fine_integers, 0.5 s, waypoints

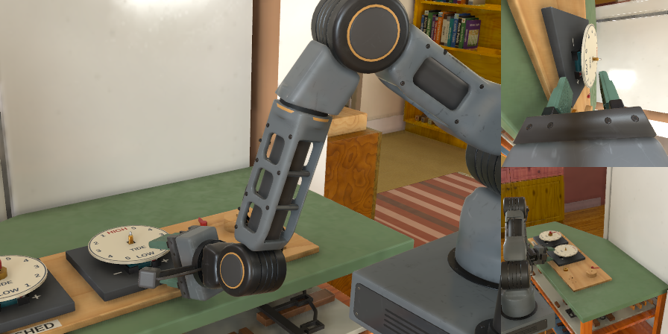R 394 377 65, 95 15 -28, 27 10 96, 46. Base. Camera -388 815 523, 75 -57 -33, -60 -80 2
39427,37726,6520,12728,15706,11208,4619,0,0,0

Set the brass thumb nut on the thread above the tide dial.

40587,33838,7552,12550,22268,9431,5419,2,0,-1
